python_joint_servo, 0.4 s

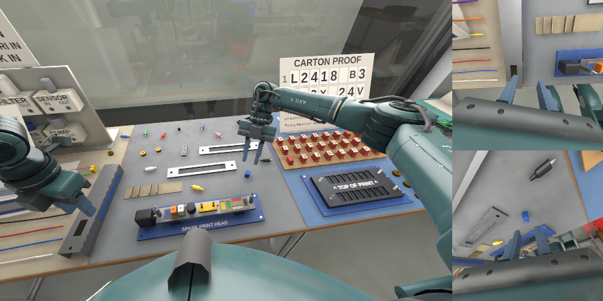R joints 80 29 -90 66 -69 94 -114, 485 -145 873, -44 24 -87, -49 -87 0, 28. L joints 74 74 -75 128 86 -92 39, 345 290 924, 0 0 -100, -26 -96 0, 39. Torso joints 371. Base. Head -8 45. Camera 110 -11 1302, 70 -10 -71, -14 -99 0
right.servo_j([1.394, 0.500, -1.571, 1.144, -1.200, 1.646, -1.996])
right.gripper.move(0.028)
left.servo_j([1.285, 1.284, -1.310, 2.241, 1.498, -1.613, 0.678])
left.gripper.move(0.039)
torso.move(0.371)
base.move(0.000, 0.000, 0.000)
head.move(-0.141, 0.785)

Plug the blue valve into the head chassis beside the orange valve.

right.servo_j([1.452, 0.561, -1.630, 1.340, -1.288, 1.526, -1.396])
right.gripper.move(0.031)
